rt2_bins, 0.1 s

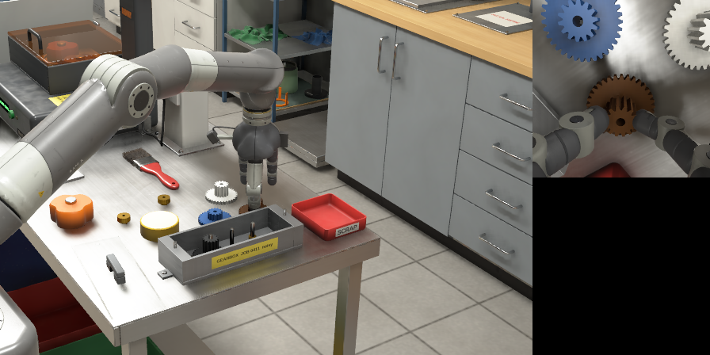R 770 202 44, 0 0 -100, 65 76 0, 20, tips 0 -23 175, 30 95 176, 0 20 178, -30 96 176. Camera -233 -1142 919, 55 71 -44, 80 -60 2

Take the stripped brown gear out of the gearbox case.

0 128 128 128 128 128 128 247 128 128 128 128 128 128 128 128 128 128 128 128
